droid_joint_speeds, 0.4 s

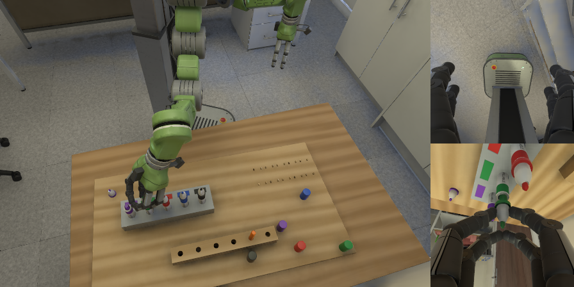R joints 76 12 36 84 101 140 74, 104 -724 146, -32 -40 -86, 80 -60 -1, 12, tips 18 -13 146, 18 15 146, -18 6 143, -18 -6 143. L joints -24 -41 90 66 114 154 -131, 384 59 79, 0 0 -100, 0 -100 0, 126, tips 18 74 147, 18 -74 147, -18 -74 147, -18 74 147. Torso joints 657. Base. Camera 354 -933 831, -13 53 -84, 96 26 2

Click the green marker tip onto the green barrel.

[0.00, -0.01, -0.18, 0.05, 0.17, -0.22, 0.21, 1.00, 0.000, 0.000, 0.000, 0.000, 0.000, 0.000, 0.000, 0.000, 0.000, 0.000, 0.000, 0.000, 0.00, 0.00, 0.00, 0.00, 0.00, 0.00, 0.00, 0.00, 0.000, 0.000, 0.000, 0.000, 0.000, 0.000, 0.000, 0.000, 0.000, 0.000, 0.000, 0.000, 0.000, 0.000, 0.000, 0.000]
